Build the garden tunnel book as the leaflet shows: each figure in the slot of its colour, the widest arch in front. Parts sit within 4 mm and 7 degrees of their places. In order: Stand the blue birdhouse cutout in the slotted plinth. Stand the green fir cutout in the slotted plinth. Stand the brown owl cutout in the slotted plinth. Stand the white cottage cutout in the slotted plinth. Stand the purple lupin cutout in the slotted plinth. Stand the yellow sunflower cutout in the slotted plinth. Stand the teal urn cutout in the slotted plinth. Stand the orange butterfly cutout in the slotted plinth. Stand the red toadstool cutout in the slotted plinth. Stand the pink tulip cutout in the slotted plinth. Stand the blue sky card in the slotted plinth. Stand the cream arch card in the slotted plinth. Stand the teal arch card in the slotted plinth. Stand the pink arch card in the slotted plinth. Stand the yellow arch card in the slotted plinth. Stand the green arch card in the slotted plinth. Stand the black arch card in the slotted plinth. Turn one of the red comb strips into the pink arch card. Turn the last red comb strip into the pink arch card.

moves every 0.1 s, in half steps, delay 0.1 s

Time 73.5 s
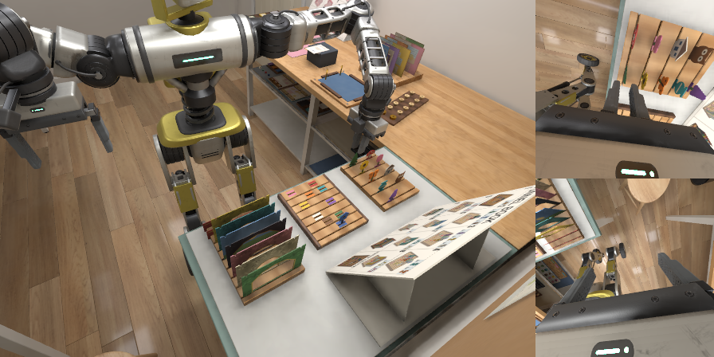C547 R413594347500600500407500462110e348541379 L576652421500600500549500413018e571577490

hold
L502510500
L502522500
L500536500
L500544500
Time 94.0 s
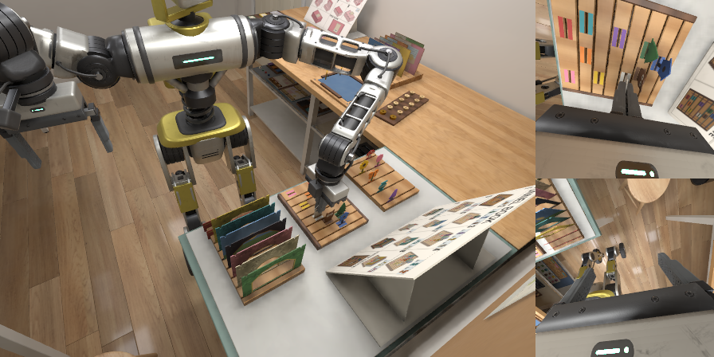C547 R413594347500600500407500462110e348541379 L540661368500600500550500413001e577587428

L502506502
L500508502
L500510500
L500510500
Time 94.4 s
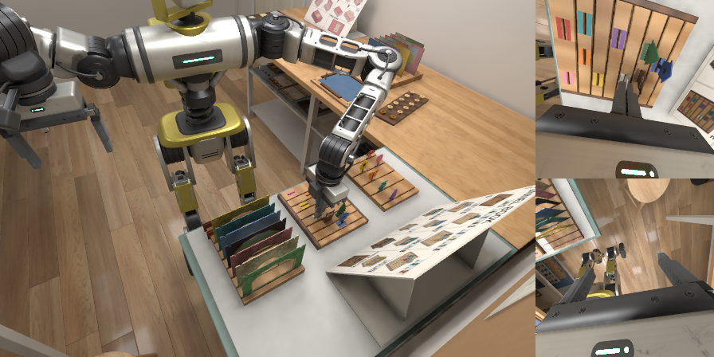C547 R413594347500600500407500462110e348541379 L541662368500600500550500413001e577588428

L500508500
L500508500
L500508500
L500510500
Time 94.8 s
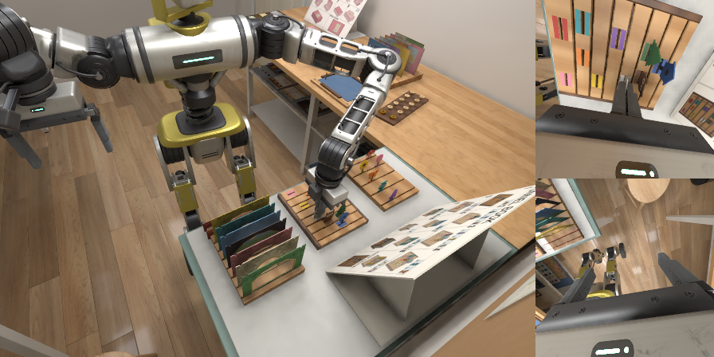C547 R413594347500600500407500462110e348541379 L541664368500600500550500413001e576588428

L500508500
hold
hold
L500500500500500500513
hold
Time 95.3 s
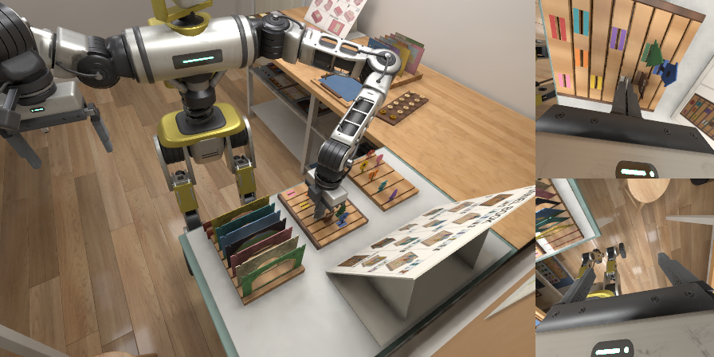C547 R413594347500600500407500462110e348541379 L541665368500600500550500413001e576589427

hold
hold
L500492500
L500478500
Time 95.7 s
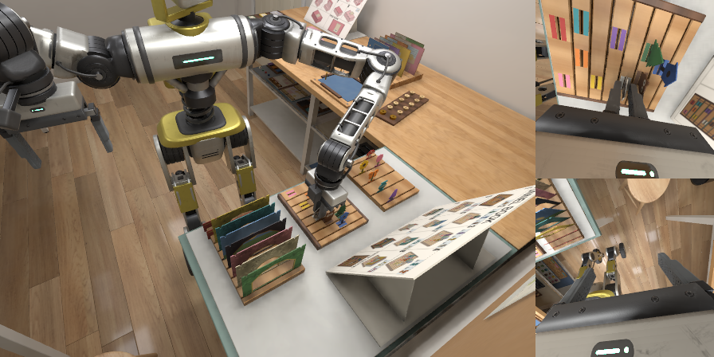C547 R413594347500600500407500462110e348541379 L541665368500600500550500413014e576589427

L500460500
L500444500
L510444503
L529456507e508474521
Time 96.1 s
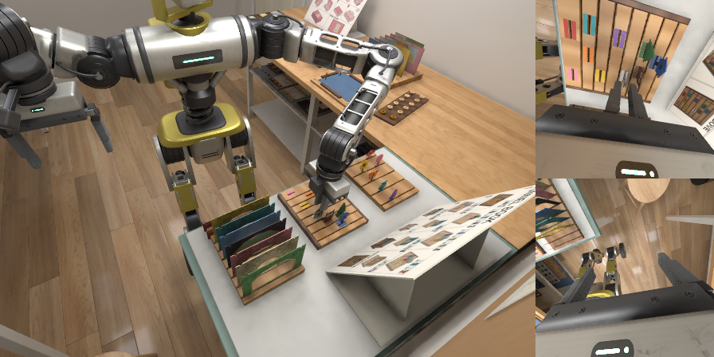C547 R413594347500600500407500462110e348541379 L541654368500600500550500413014e578585429

L554472514
L579482521
L593488526
L598490527
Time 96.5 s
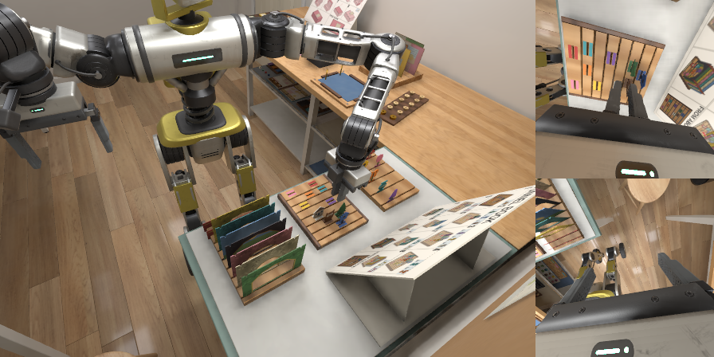C547 R413594347500600500407500462110e348541379 L557649372500600500550500413014e580582440

L598494527500500500504
L600496527
L600498527
L598500527
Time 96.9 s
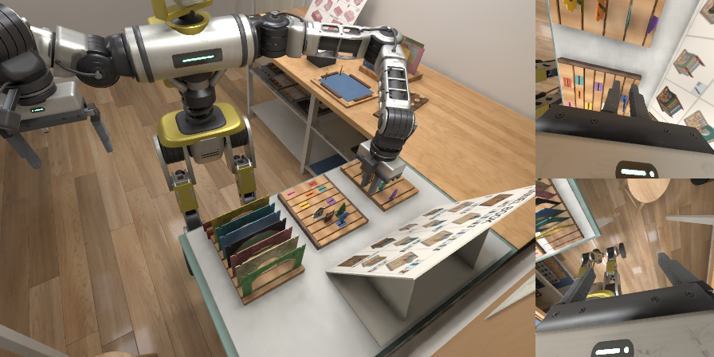C547 R413594347500600500407500462110e348541379 L578648378499600500550500413018e581581449

L593506526e500496522
L587510524e501494510
L567516519
L537520510500500498500
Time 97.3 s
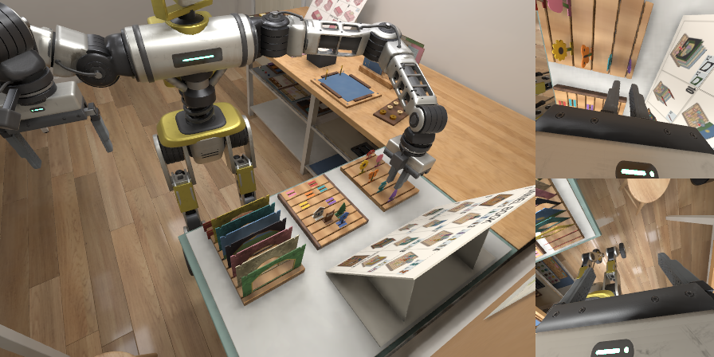C547 R413594347500600500407500462110e348541379 L596650383499600500550500413018e582581452

L515518504
L504512500
hold
hold
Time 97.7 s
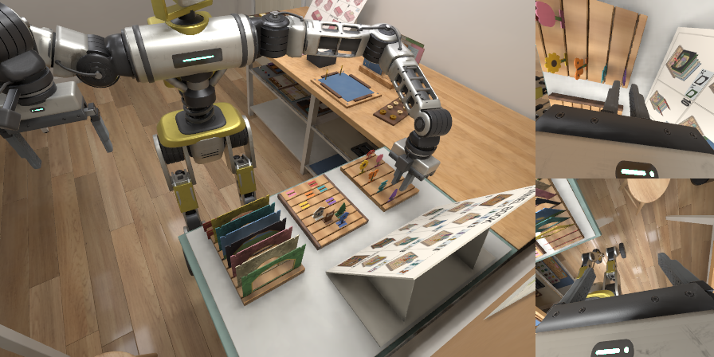C547 R413594347500600500407500462110e348541379 L598653383500600500550500413018e582582452

hold
hold
L500508500
L500520500
L500534500
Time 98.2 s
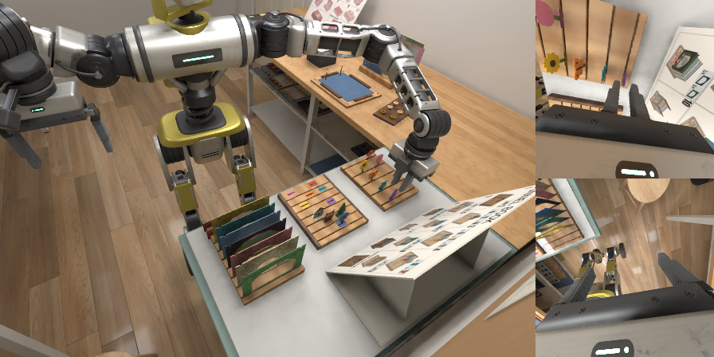C547 R413594347500600500407500462110e348541379 L598655384500600500550500413018e582582452

L500542500
L500536502
L500524502
L500512500
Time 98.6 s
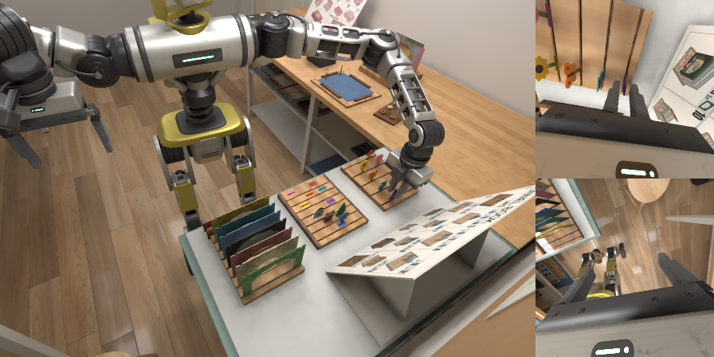C547 R413594347500600500407500462110e348541379 L598662384500600500550500413018e581584450

hold
hold
L500500500500500500482
hold
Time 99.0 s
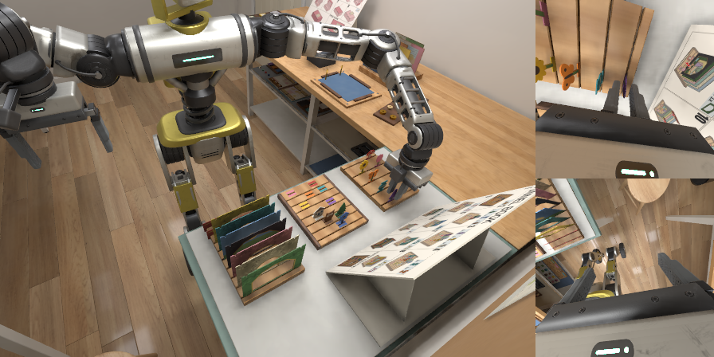C547 R413594347500600500407500462110e348541379 L598663384500600500550500413009e581584450

hold
hold
L500498500
L500484500
L498466500
